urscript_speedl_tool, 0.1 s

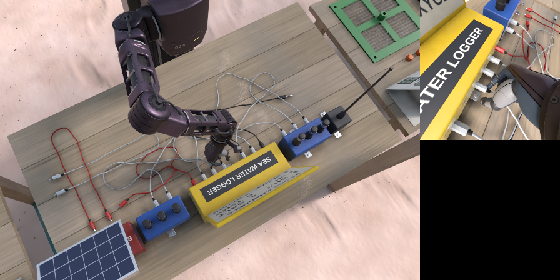R 112 1181 312, 49 86 -10, -80 41 -43, 13, tips 13 22 104, 12 58 105, 6 37 60, -9 35 54, -18 32 49. Base. Camera 1231, 5 95 31, 100 -6 0

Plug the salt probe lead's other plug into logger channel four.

speedl(in_tool([-0.027, -0.040, -0.106, 0.00, 0.00, 0.00]), a=5)
rq_move(202)
set_thumb([-0.001, 0.010, -0.003])
set_index([0.000, 0.000, 0.000])
set_middle([0.000, 0.000, 0.000])
set_ring([0.000, 0.000, 0.000])
set_little([0.000, 0.000, 0.000])
set_base([0.000, 0.000, 0.00])
